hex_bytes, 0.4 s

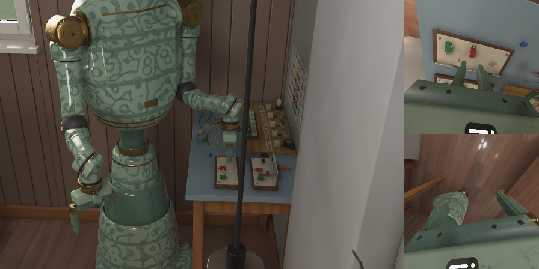R -310 910 1144, 0 100 0, -78 0 -62, 110. L 116 898 1521, 1 100 -1, 2 1 100, 25. Base. Camera 972, 1 47 88, 100 -2 0

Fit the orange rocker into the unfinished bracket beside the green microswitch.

8008008008008008000003878C67348027AB8C4C50800800800
